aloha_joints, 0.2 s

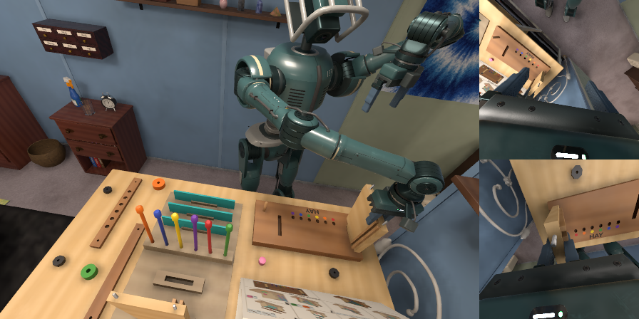R joints 93 2 -96 46 -81 89 73, 577 -16 177, -6 2 -100, -47 -88 1, 18. L joints 139 31 -101 105 134 -94 72, 341 91 415, 0 0 -100, 0 100 0, 110. Torso joints 505. Base. Camera 727 -562 719, -65 33 -69, 37 92 9
[2.431, 0.534, -1.766, 1.830, 2.342, -1.645, 1.253, 1.00, 1.623, 0.026, -1.672, 0.808, -1.409, 1.558, 1.271, 0.16, 0.505, 0.000, 0.000, 0.000]

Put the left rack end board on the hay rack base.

[2.431, 0.534, -1.766, 1.830, 2.342, -1.645, 1.253, 1.00, 1.634, 0.052, -1.686, 0.896, -1.435, 1.527, 1.331, 0.01, 0.505, 0.000, 0.000, 0.000]
